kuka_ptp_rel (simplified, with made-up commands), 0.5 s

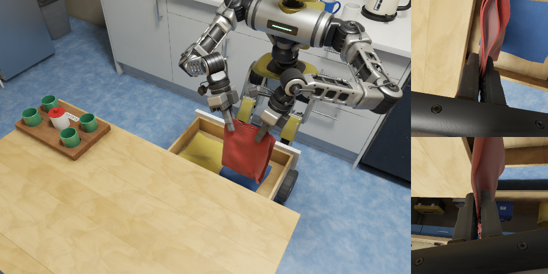R joints 60 11 -43 89 -120 92 141, 518 25 975, 22 50 -84, -97 -1 -25, 6. L joints 83 38 -72 97 80 -85 -35, 516 122 977, 25 -22 -94, -97 -1 -26, 4. Torso joints 380. Base. Camera 1186 333 1691, -59 -36 -72, -53 85 1

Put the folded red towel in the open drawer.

R: PTP_REL {A1 -5.60, A2 1.90, A3 -2.28, A4 -1.31, A5 -4.52, A6 -8.81, A7 -5.49}
R: GRIP(6.5)
L: PTP_REL {A1 -4.48, A2 -0.41, A3 -4.31, A4 -1.07, A5 -7.07, A6 8.77, A7 -0.28}
L: GRIP(0.0)
